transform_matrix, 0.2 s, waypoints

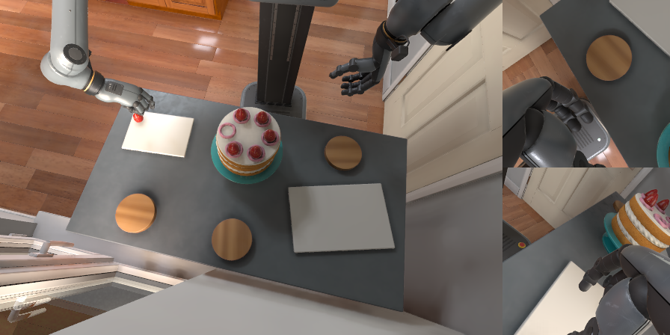R 444 -435 926, -1 1 -100, -3 100 1, 33, tips 16 12 124, 27 80 125, 6 44 75, -13 41 66. L 396 147 1068, 1 -74 -67, 1 -67 74, 51, tips 17 -13 123, 27 -80 124, 6 -81 124, -16 -80 121. Base. Camera 841 -39 1614, -32 -4 -95, -11 99 0
right matrix: -1.000 -0.026 -0.008 0.444 -0.026 1.000 0.010 -0.435 0.008 0.010 -1.000 0.926; gripper: 0.033; thumb: 0.016 0.012 0.124; index: 0.027 0.080 0.125; middle: 0.006 0.044 0.075; ring: -0.013 0.041 0.066
left matrix: 1.000 0.011 0.009 0.396 0.014 -0.668 -0.744 0.147 -0.002 0.744 -0.668 1.068; gripper: 0.051; thumb: 0.017 -0.013 0.123; index: 0.027 -0.080 0.124; middle: 0.006 -0.081 0.124; ring: -0.016 -0.080 0.121
base: 0.000 0.000 0.000

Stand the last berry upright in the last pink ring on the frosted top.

right matrix: -1.000 -0.009 -0.008 0.440 -0.009 1.000 -0.003 -0.470 0.008 -0.003 -1.000 0.899; index: 0.026 0.080 0.125
left matrix: 1.000 0.011 0.009 0.396 0.014 -0.669 -0.744 0.147 -0.002 0.744 -0.669 1.068; index: 0.027 -0.081 0.124; ring: -0.015 -0.080 0.121
